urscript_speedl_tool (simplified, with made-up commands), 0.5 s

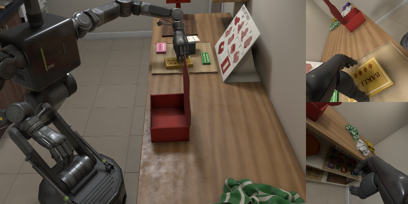R -358 790 779, 17 95 -26, 90 -25 -36, 39, tips 15 20 125, 21 74 125, 4 74 125, -13 74 122, -28 76 109. L 96 825 1584, 1 100 -2, -9 2 100, 96, tips 15 9 124, 21 -100 126, 4 -103 125, -13 -104 121, -28 -102 104. Base. Camera 1746, -3 58 81, 100 5 0

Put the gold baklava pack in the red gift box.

right: speedl(in_tool([0.000, 0.000, 0.000, 0.00, 0.00, 0.00]), a=5)
right: rq_move(153)
right: set_thumb([0.000, 0.000, 0.000])
right: set_index([0.000, 0.000, 0.000])
right: set_middle([0.000, 0.000, 0.000])
right: set_ring([0.000, 0.000, 0.000])
right: set_little([0.000, 0.000, 0.000])
left: speedl(in_tool([0.001, 0.002, 0.013, 0.01, -0.17, 0.00]), a=5)
left: rq_move(0)
left: set_thumb([0.000, 0.005, -0.003])
left: set_index([0.000, -0.003, -0.002])
left: set_middle([0.000, -0.005, -0.003])
left: set_ring([0.000, -0.006, -0.003])
left: set_little([-0.001, -0.010, -0.006])
set_base([0.000, 0.000, 0.000])
